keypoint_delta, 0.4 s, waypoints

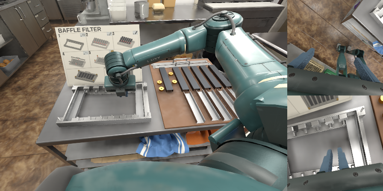R -90 406 401, -4 94 35, 100 1 8, 15. L -394 249 46, -1 100 0, 87 1 50, 110. Base. Head -30 46. Camera 488, 0 72 69, 100 0 0

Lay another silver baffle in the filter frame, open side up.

R648500501502501500502500501 L500499500500501500500500500 B500500500
